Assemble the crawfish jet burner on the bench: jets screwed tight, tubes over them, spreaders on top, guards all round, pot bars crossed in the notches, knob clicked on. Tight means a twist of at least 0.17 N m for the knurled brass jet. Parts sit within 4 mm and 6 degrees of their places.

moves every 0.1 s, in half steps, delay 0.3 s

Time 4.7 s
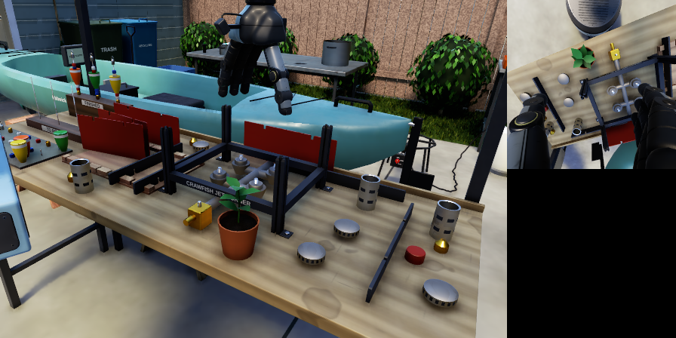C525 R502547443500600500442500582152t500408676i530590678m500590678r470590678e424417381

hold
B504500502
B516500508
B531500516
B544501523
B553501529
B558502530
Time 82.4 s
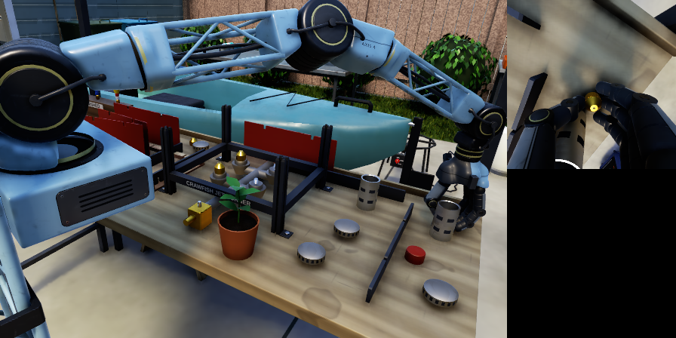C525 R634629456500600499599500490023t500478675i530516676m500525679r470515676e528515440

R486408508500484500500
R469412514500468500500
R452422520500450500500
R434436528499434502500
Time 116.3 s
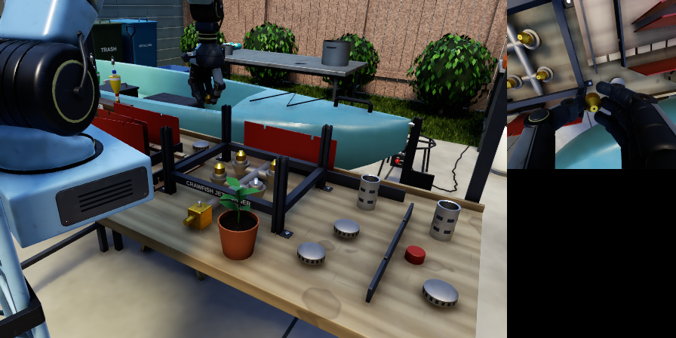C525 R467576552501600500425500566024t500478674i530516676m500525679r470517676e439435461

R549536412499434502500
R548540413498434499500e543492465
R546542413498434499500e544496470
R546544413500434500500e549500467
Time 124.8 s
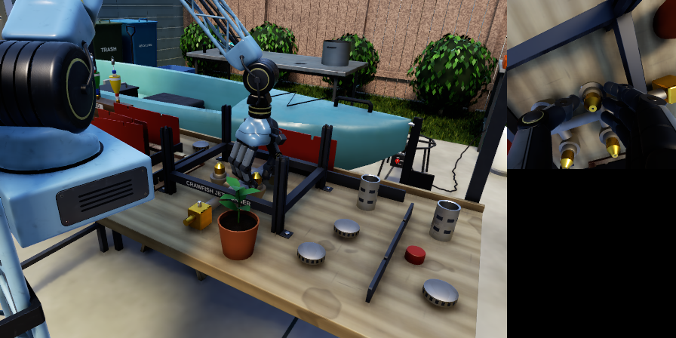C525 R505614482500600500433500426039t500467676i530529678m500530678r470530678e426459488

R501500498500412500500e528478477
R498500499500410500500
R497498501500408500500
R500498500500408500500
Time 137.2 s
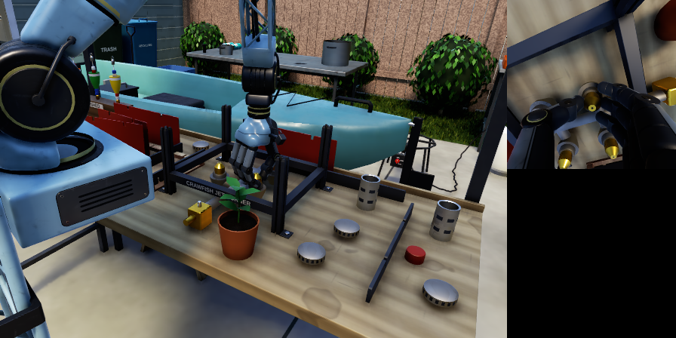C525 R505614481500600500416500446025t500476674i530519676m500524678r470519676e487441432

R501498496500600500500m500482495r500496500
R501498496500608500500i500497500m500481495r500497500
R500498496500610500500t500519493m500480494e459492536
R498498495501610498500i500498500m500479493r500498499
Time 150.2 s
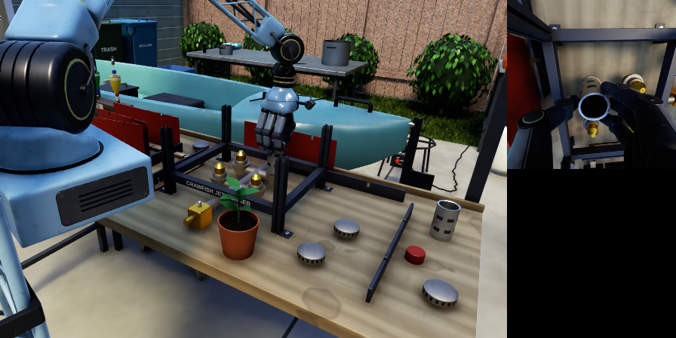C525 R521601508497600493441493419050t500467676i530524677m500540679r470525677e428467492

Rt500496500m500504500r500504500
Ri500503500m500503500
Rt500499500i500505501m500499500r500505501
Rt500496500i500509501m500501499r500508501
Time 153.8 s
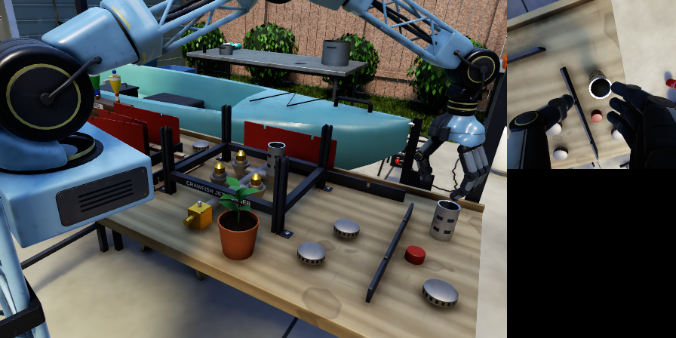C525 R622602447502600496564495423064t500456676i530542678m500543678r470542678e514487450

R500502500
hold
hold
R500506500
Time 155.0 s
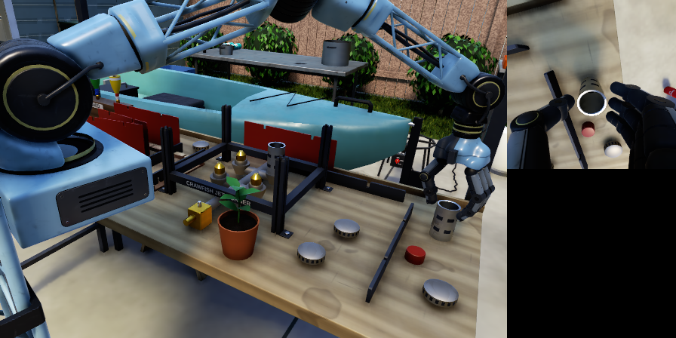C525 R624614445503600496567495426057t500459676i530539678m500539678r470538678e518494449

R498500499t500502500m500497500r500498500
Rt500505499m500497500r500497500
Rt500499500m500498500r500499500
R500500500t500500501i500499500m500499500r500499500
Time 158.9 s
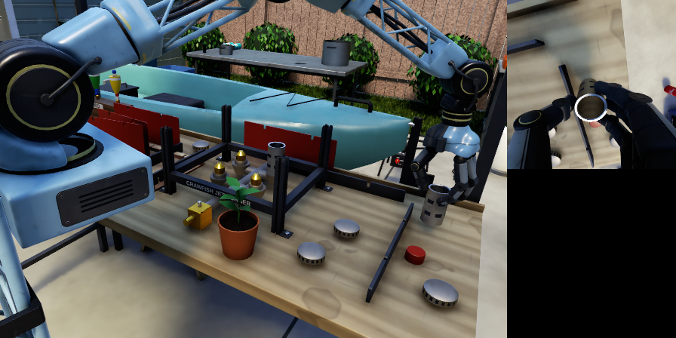C525 R614603448504600497567495426046t500463676i530512678m500533678r470517677e508480453

R397476529
R396480531
R395482533
R395482533e424452520
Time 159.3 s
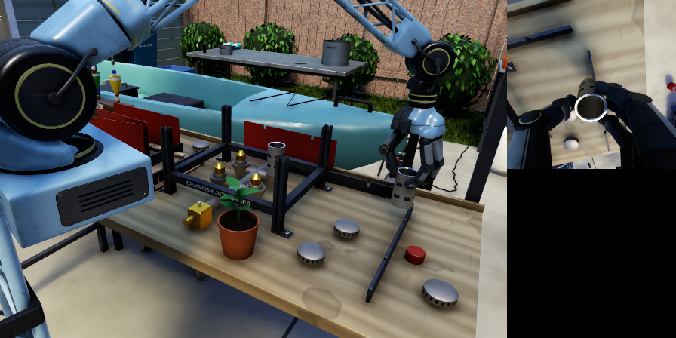C525 R590596455504600497567495426046t500463676i530512678m500533678r470517677e492464459

R396482531e423454518
R396482531e423456511
R396482531e423456505
R395482528e424458503
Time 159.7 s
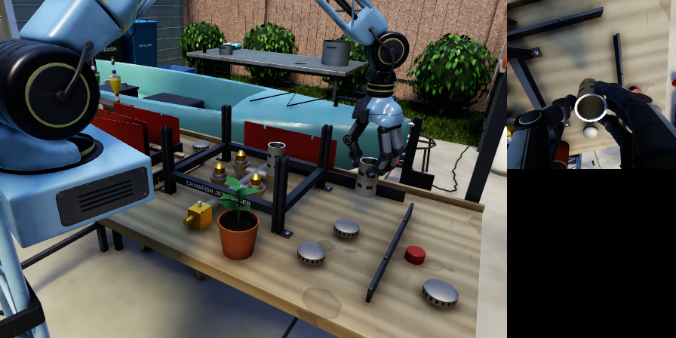C525 R571593462504600496567495426046t500463676i530512678m500533678r470517677e475453462

R397482529
R396484531
R396484531
R396482531
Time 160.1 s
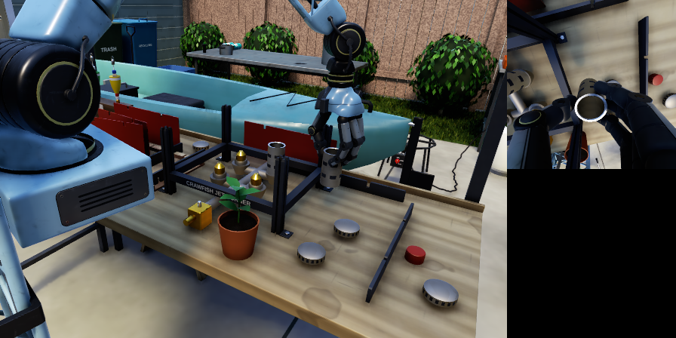C525 R548589468504600496566494426046t500463676i530512678m500533678r470517677e459443463

R397482529
R399486530
R406494528
R415500526
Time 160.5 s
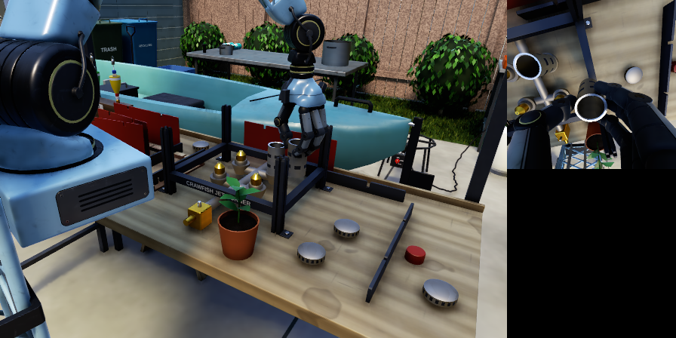C525 R526586475504600496566494425046t500463676i530512678m500533678r470517677e442435460

R435506520e459496501
R452510514
R471512508
R486512503
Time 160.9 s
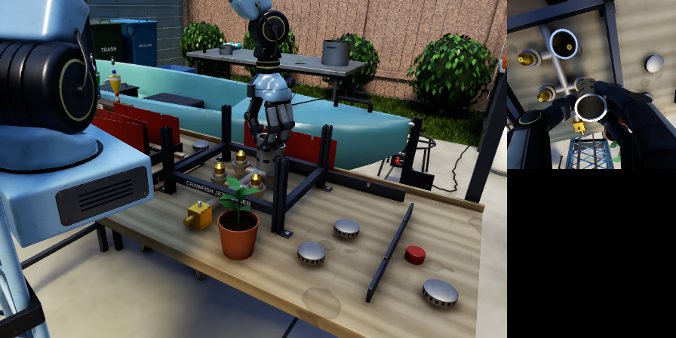C525 R508586481504600496566494426046t500463676i530512678m500533678r470517677e430431459

hold
R500500500
hold
hold
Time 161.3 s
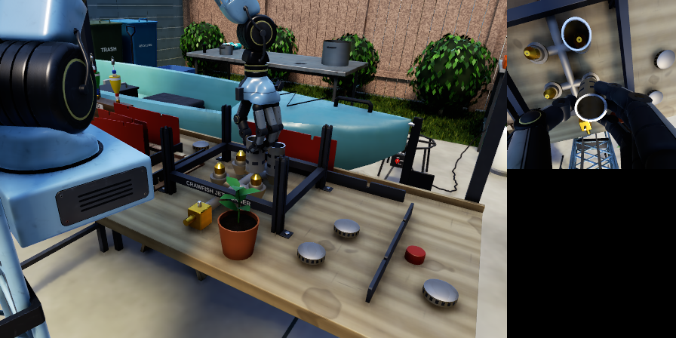C525 R504589482504600496566494425046t500463676i530512678m500533678r470517677e428432460

R503500499
R505502498
R506504496
R506506496
R503510497498500499500
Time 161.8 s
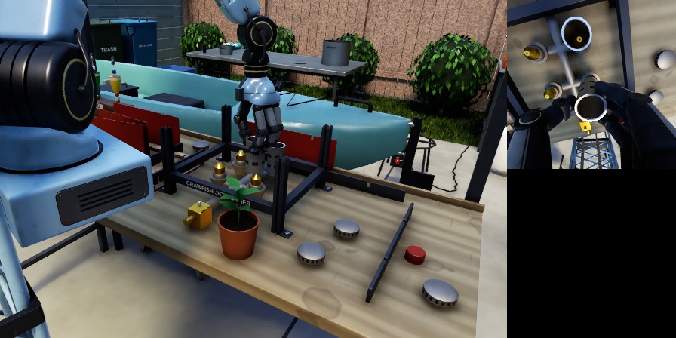C525 R504589482504600496567495426046t500463676i530512678m500533678r470517677e429432460

R500514500
R499522502
R500528500
R501530498
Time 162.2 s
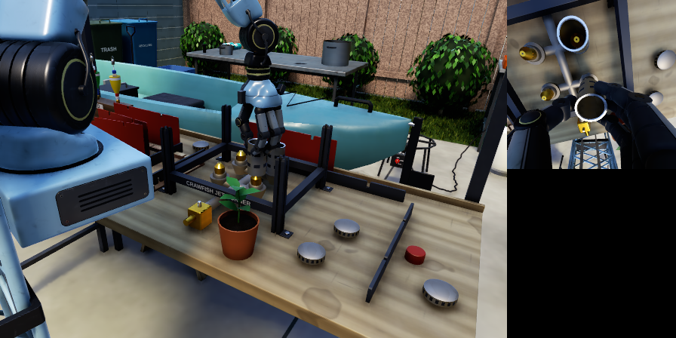C525 R505591481504600495567494426046t500463676i530512678m500533678r470517677e430434462

R500530500t500510498i500493498m500495499r500497499
R500526500t500503499i500498499m500498499r500499499
R500520500t500499500i500500499m500501500r500501500
R501512498i500501500
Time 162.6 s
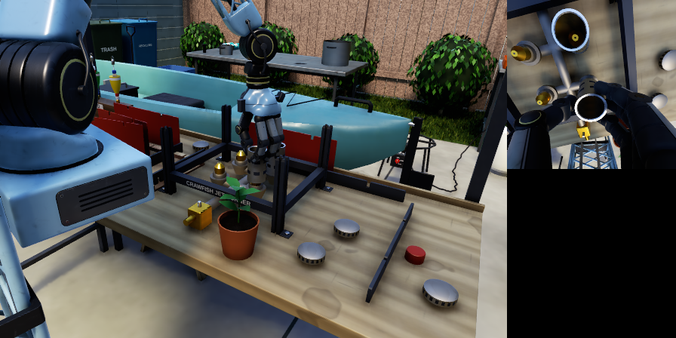C525 R505598481504600495567494426047t500463676i530513679m500533678r470517678e433437466

R501506498m500501500r500501500
Rt500499500i500501500m500501500r500501500
Rt500497500i500503500m500503500r500503500
Rt500494500i500508499m500505500r500509500
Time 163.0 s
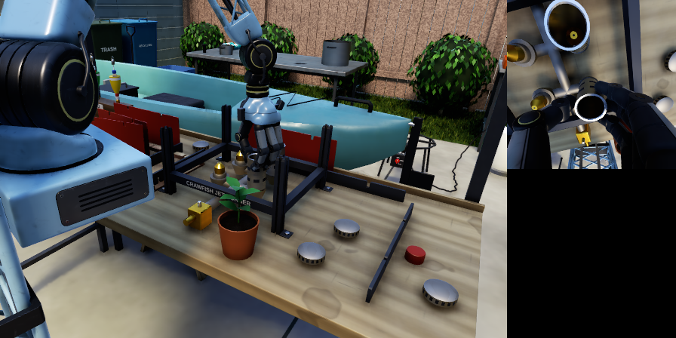C525 R505602481504600495567494426050t500461676i530514679m500534678r470518678e435439467

R500500500t500496500i500512499r500514500
Rt500498500i500511499m500502500r500514500
Ri500511500
Rt500496500i500514500m500504500r500508500
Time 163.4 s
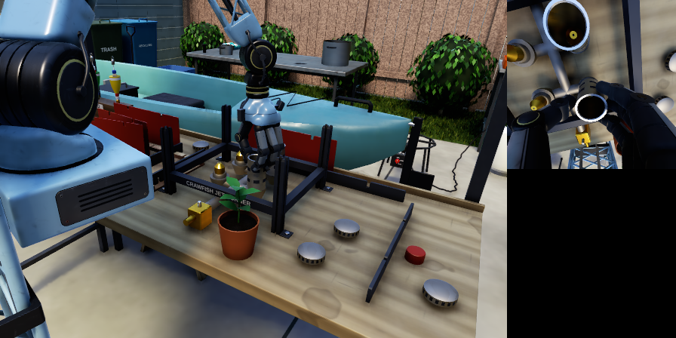C525 R505602481504600495567494426057t500458676i530519678m500538678r470524678e435439467

Rt500494500i500513500m500505500r500507500
R500492500t500496500i500509500m500504500
R498478499t500499500m500501500
R496460500500498500500t500501500m500499500
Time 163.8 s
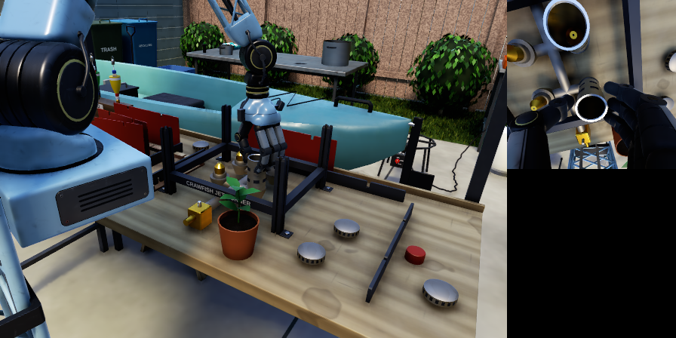C525 R505602481504600495567494426062t500456676i530535678m500541678r470537678e435439467

R489448500500496500500t500502500i500502500r500502500
R471440502500490500500
R454436504500484500500t500502500
R431442506499478502500
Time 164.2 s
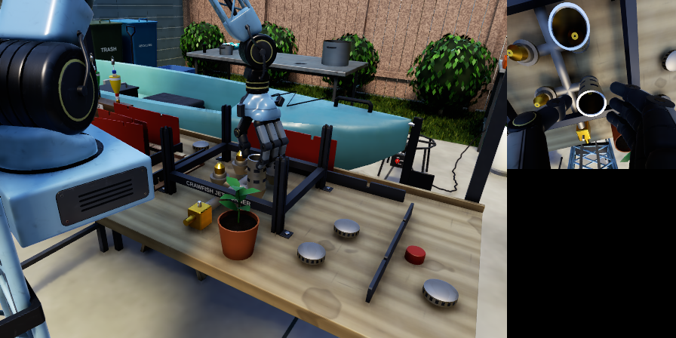C525 R504594482504600496568494427065t500454676i530541678m500542678r470541678e431435463

R415454508499472502500
R404462511499466502500e443464437
R397466512499464502500
R393468511499464502500
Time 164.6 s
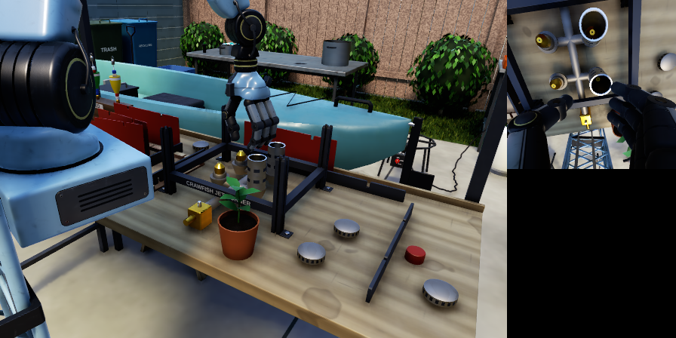C525 R490582483504600497578494438064t500455676i530542678m500542678r470542678e420425449

R393470511499464502500
R395472511499464502500
R393476511499462502500
R392482513499462504500
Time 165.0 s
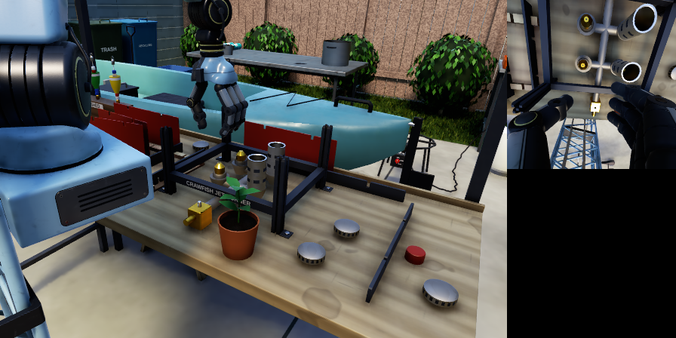C525 R468575486505600498592495461064t500455676i530542678m500542678r470542678e410418434

R391490512499462504500
R391496512501464503500
R391504512501464503500
R393512511499464502500
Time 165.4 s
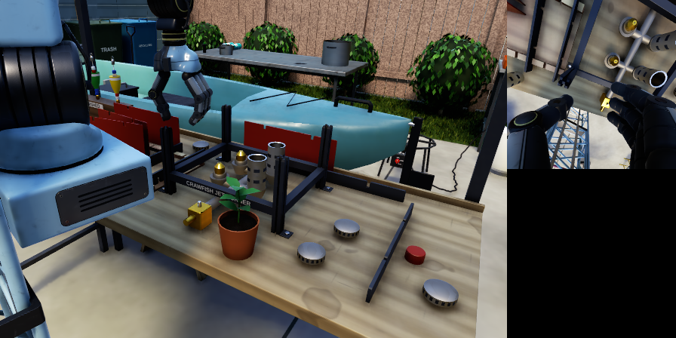C525 R447571488505600498599495486064t500455676i530542678m500542678r470542678e406414422

R397522512499464502500
R400534511501464503500
R402544510501466503500
R405552509499468502500e446524541
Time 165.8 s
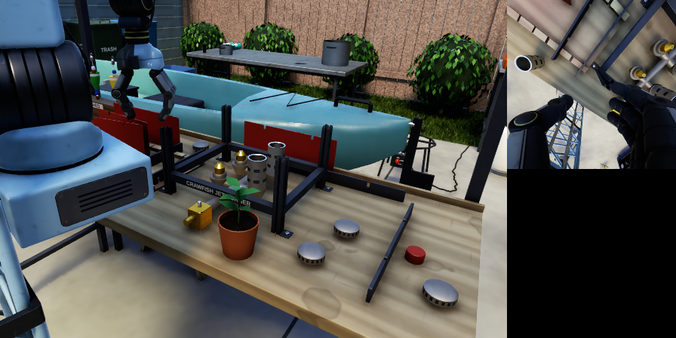C525 R423572491505600500599495513064t500455676i530542678m500542678r470542678e401414420

R405558513500468500500e444528547
R406560511502468501500e448530547
R408558510501470503500
R415558510501470503500
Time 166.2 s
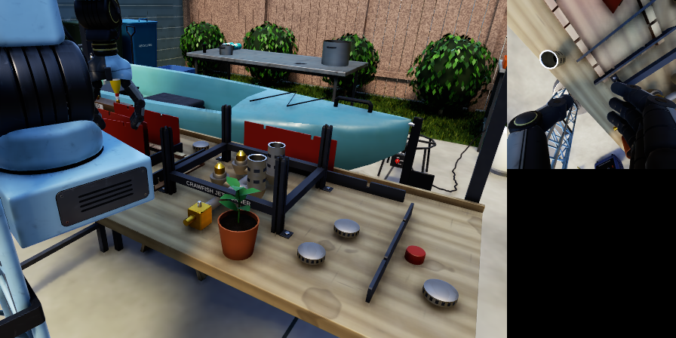C525 R402582494505600500592496538064t500455676i530542678m500542678r470542678e390419429

R421560511502472501500
R437554508502478501500
R453544506501484503500
R473532503501492503500
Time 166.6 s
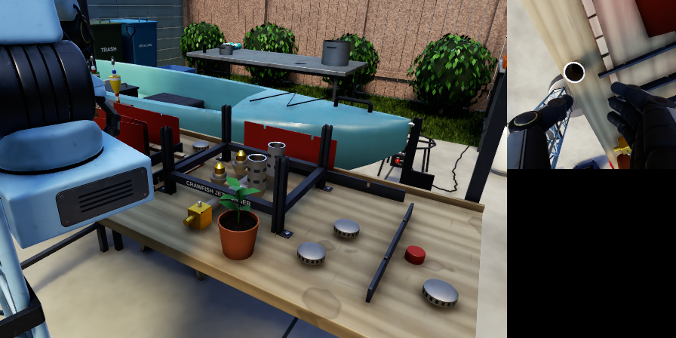C525 R380597496505600502580495560064t500455676i530542678m500542678r470542678e378426438

R489520502501496503500
R496510500
hold
R502500501
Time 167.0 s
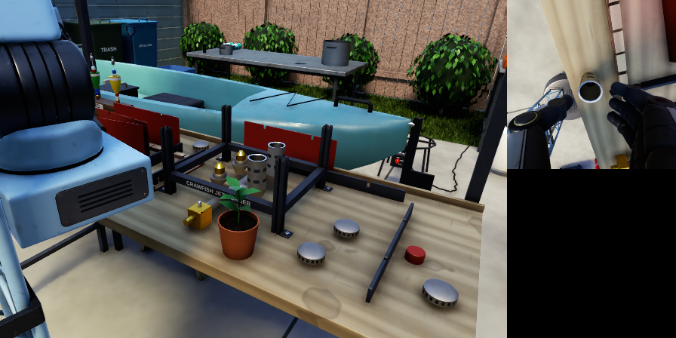C525 R373604497504600502575495566064t500455676i530542678m500542678r470542678e374431444

hold
hold
R500506500
R500514500
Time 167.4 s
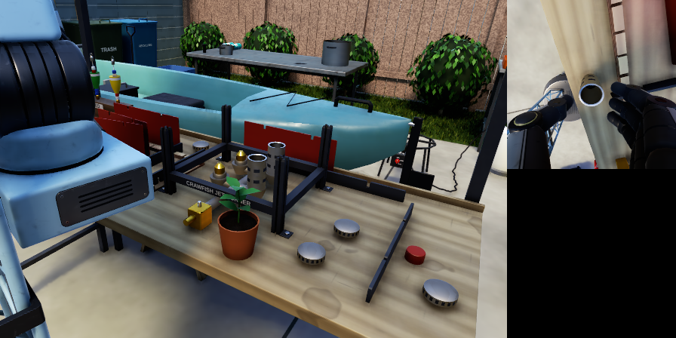C525 R373605497504600503574495567064t500455676i530542678m500542678r470542678e374431445

R500524500
R499534502t500502500i500499500m500498500r500499500
R500538500t500505500i500495500m500495500r500495500
R500534500
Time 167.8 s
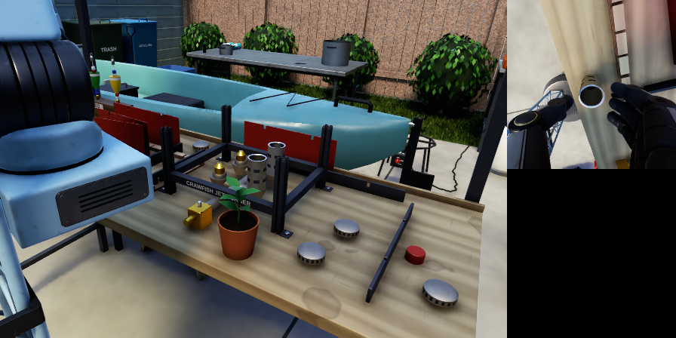C525 R373608497504600503574495567064t500455676i530542678m500542678r470542678e374433447

R501524498t500505500i500495500m500495500r500495500
R500512500t500501500i500500501m500499500r500500501
R500504500500500500500t500504499i500498500m500498500r500498500
R501502498t500509498i500496499m500496499r500496499
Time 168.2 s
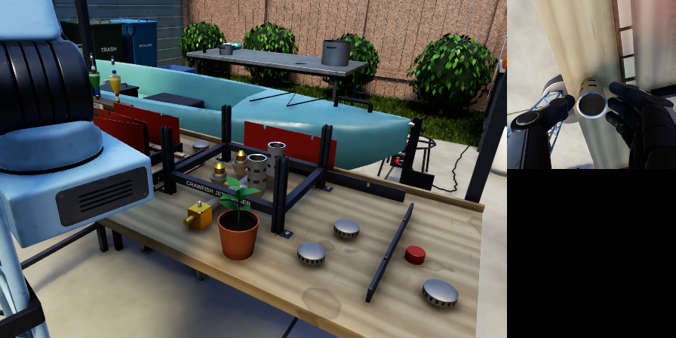C525 R373616497504600503575495566054t500460676i530537678m500537678r470537678e372437454

Rt500514497i500492499m500492499r500493499
Ri500494499r500494499
Rt500512497i500494499m500490498r500494499
Rt500511498i500495499m500488498r500495499
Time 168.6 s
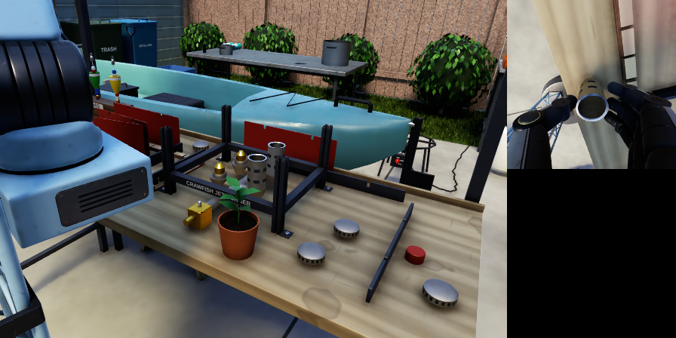C525 R373616497504600503575495566048t500465675i530532677m500537678r470533677e372438454

Rm500487498
Rt500511498m500486498
Ri500498500r500498500
Rm500485497
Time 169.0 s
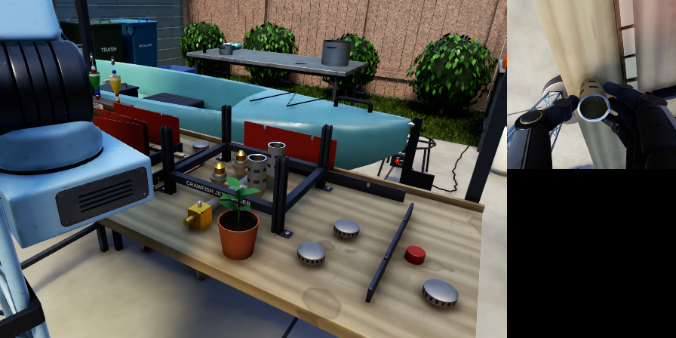C525 R373616497504600503575495566048t500467675i530527677m500538678r470528676e372438454

hold
R502496501
R502488501
R509474499
R516456498
R528440500
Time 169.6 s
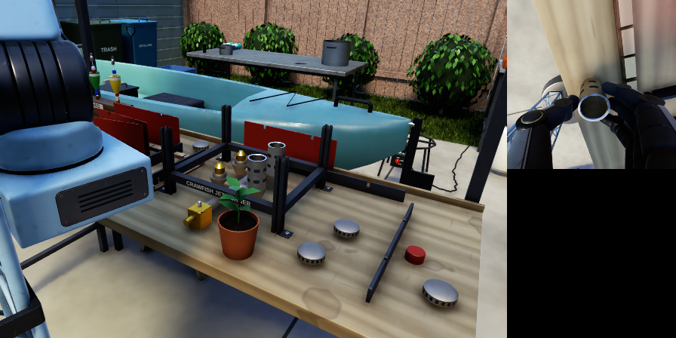C525 R373614497504600502575496567048t500467675i530525676m500538679r470526676e372437453

R542426501
R558418501
R571416499
R577418501
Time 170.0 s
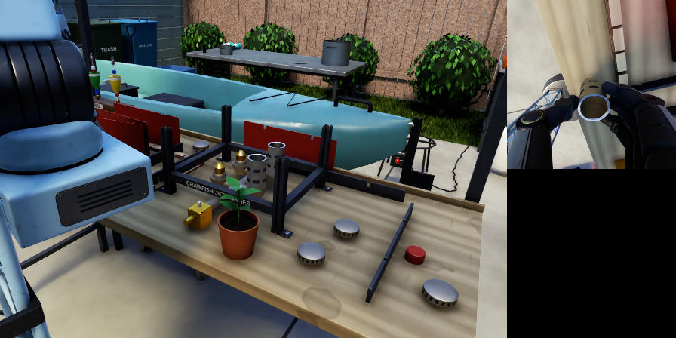C525 R379603497504600503575495567048t500467675i530525676m500538679r470526676e379429445

R580420503
R583422502
R584422500
R584422500
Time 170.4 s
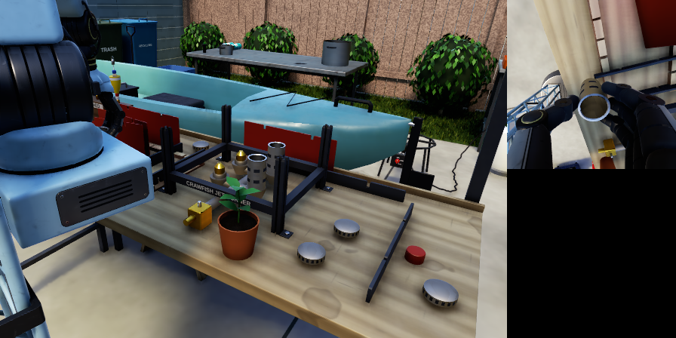C525 R395585497503600503575496567048t500467675i530525676m500538679r470526676e392419431

R585424502
R587428503t500512497i500499500m500484497r500499500
R588432504
R593444503
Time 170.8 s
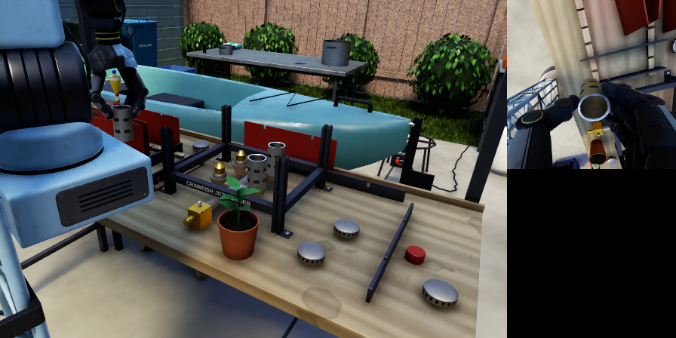C525 R415567497503600503575496566048t500467675i530525676m500538679r470526676e405413418

R600460502
R604482503m500482496r500499500
R604502503
R599526504e498510555
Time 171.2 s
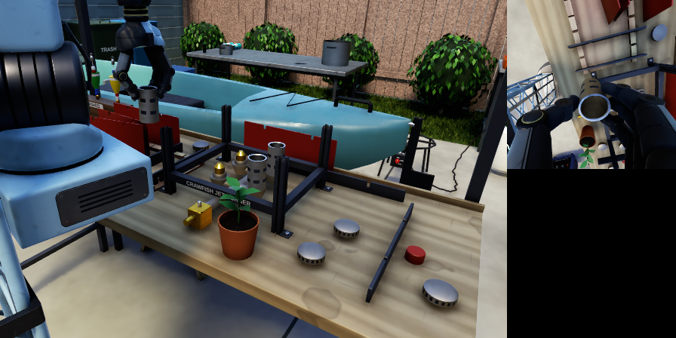C525 R433557498503600503575496566047t500468675i530524676m500539679r470525676e413411410

R595542504e497516570
R587560503
R581572501
R573578500
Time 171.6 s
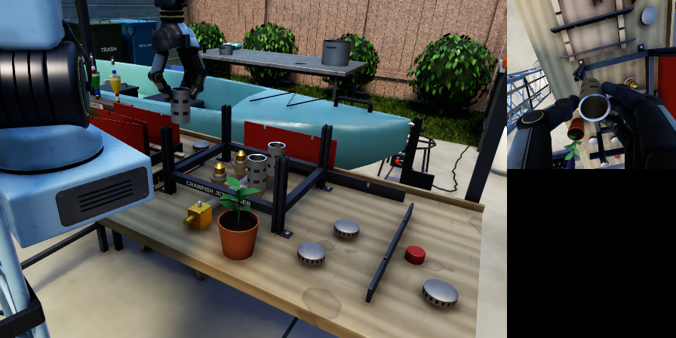C525 R457563498503600502575496566047t500468675i530524676m500538679r470525676e414413421

R564578501
R551568500
R538556502
R522538500
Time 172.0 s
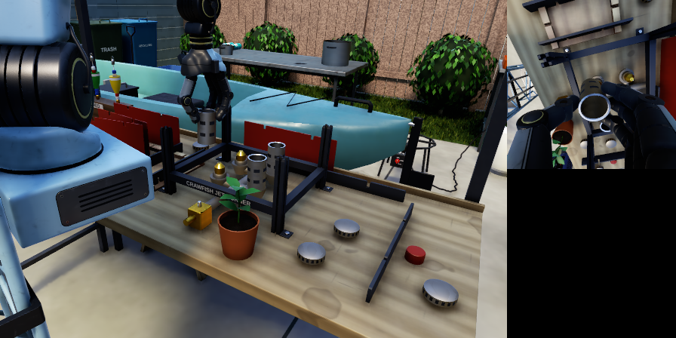C525 R471578498503600502575496567047t500468675i530524676m500538679r470525676e419420440

R509522499
R503508499
hold
hold
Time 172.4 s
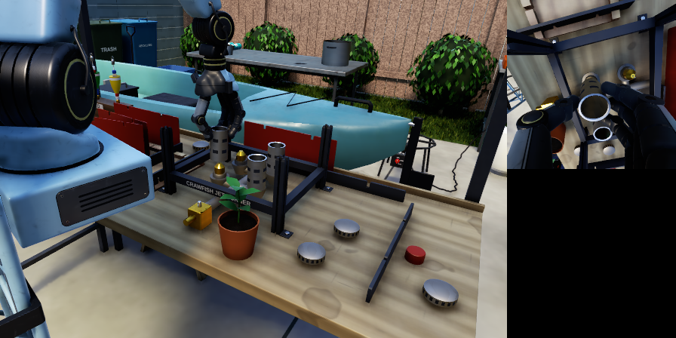C525 R477588498504600502575496567047t500468675i530524676m500538679r470525676e424425449

hold
R498502499503500499500
R498508499503500497500
R498516499503500497500
R498522499501500496500
